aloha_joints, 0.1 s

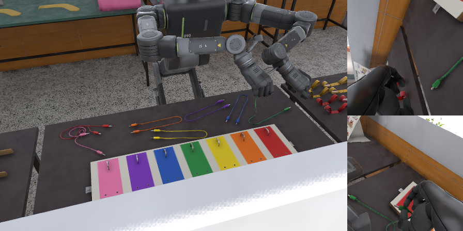R joints 102 12 -87 82 68 -59 61, 586 107 147, -4 26 -97, 94 34 5, 0, tips 18 34 107, 19 55 108, 7 44 66, -10 41 60, -21 41 54. L joints 95 47 -93 105 41 -103 61, 540 323 70, -16 52 -84, -96 -30 0, 13, tips 17 -27 106, 18 -67 108, 6 -43 75, -10 -40 66, -21 -39 60. Torso joints 192. Base. Camera 1297 -423 748, -74 19 -65, 26 97 -1
[1.666, 0.820, -1.627, 1.840, 0.718, -1.789, 1.071, 0.14, 0.017, -0.027, 0.106, 0.018, -0.067, 0.108, 0.006, -0.043, 0.075, -0.010, -0.040, 0.066, -0.021, -0.039, 0.060, 1.776, 0.205, -1.511, 1.427, 1.179, -1.037, 1.065, 0.00, 0.018, 0.034, 0.107, 0.019, 0.055, 0.108, 0.007, 0.044, 0.066, -0.010, 0.041, 0.060, -0.021, 0.041, 0.054, 0.192, 0.000, 0.000, 0.000]

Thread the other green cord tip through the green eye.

[1.642, 0.711, -1.640, 1.788, 0.715, -1.815, 1.132, 0.14, 0.017, -0.027, 0.106, 0.017, -0.067, 0.107, 0.006, -0.044, 0.075, -0.010, -0.040, 0.066, -0.021, -0.040, 0.060, 1.831, 0.243, -1.504, 1.381, 1.276, -1.091, 0.938, 0.00, 0.018, 0.036, 0.105, 0.019, 0.051, 0.106, 0.006, 0.044, 0.067, -0.010, 0.041, 0.059, -0.021, 0.041, 0.054, 0.192, 0.000, 0.000, 0.000]
